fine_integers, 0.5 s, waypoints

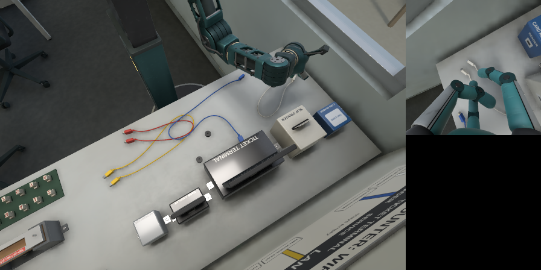R 319 -384 131, 55 4 -84, -70 -52 -48, 27, tips 0 29 107, 16 9 152, -16 9 153. Base. Camera -203 -677 798, 15 34 -93, 87 -50 -5
31853,-38353,13106,-24008,13320,-6880,2745,0,2914,10683,1603,926,15201,-1596,921,15256,0,0,0

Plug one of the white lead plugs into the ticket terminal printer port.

32046,-38335,8419,-24006,13324,-6595,2744,0,2905,10608,1669,919,15136,-1626,939,15182,-13,0,-1
